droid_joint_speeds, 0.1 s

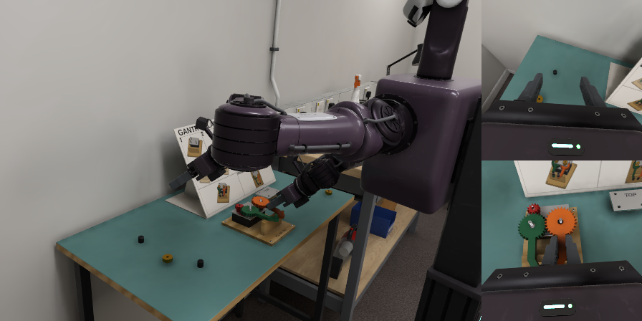R joints 44 19 -86 115 -20 -89 -80, 406 81 76, 71 13 -70, 17 -98 0, 13. L joints 142 83 -144 135 -67 -46 -23, 476 371 209, 70 32 -64, 42 -91 0, 65. Torso joints 737. Base. Camera -265 914 604, 66 -67 -35, -69 -72 6

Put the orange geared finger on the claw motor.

[0.02, 0.03, -0.03, 0.02, 0.00, 0.01, 0.03, 1.00, 0.00, 0.00, 0.00, 0.00, -0.01, 0.00, 0.01, 0.41, 0.000, 0.000, 0.000, 0.00]
